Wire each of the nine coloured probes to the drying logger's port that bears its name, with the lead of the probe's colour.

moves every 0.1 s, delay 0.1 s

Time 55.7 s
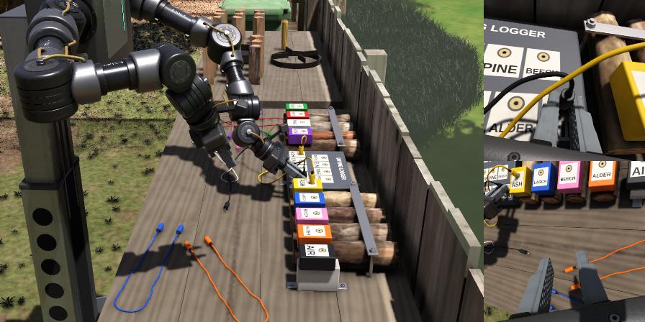C524 R491641560536585539527531409027e411582508 L544695646580558484480500402013e484610708

hold
hold
L500513501
L500510501
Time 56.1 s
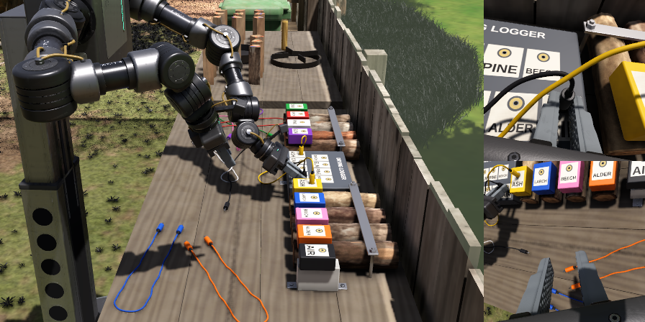C524 R491641560536585539527531409027e411582508 L544695646580557484480500402013e484611709

L500506501
L500503501
L500502501
hold
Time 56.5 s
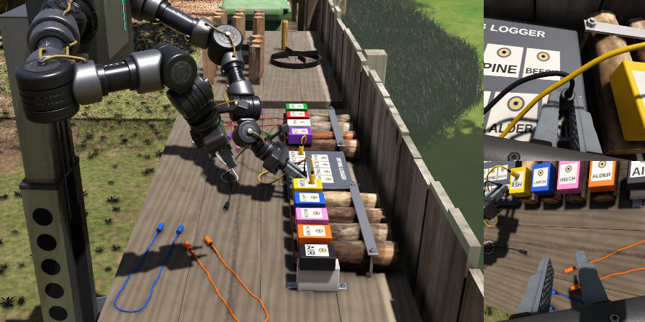C524 R492641560536585539527531409027e411582508 L544695646579559484480500402013e485610709

hold
hold
hold
L500500500500500500500
hold
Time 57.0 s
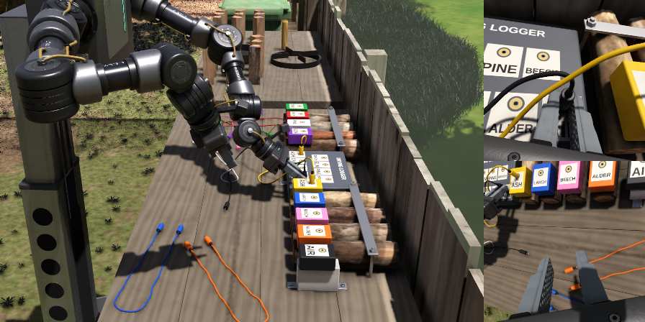C524 R492641560536585539527531409027e411582508 L544695646579560484480500402013e484610709

hold
hold
L500500500500500500510
L500500500500500500508
hold
